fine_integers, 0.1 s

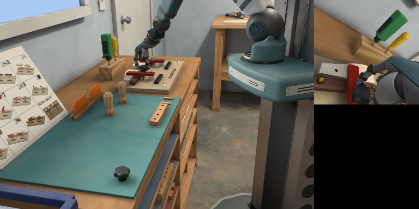R 363 -504 891, 0 0 -100, 48 -88 0, 7, tips -4 32 125, 33 63 126, 7 44 70. Base. Camera 671 857 1284, -24 -89 -39, -96 27 -3
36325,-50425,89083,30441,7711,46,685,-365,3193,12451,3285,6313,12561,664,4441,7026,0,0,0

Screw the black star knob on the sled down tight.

36335,-50462,89043,30446,7726,49,0,1115,4185,12439,2554,5111,12110,661,4441,7038,7,11,3
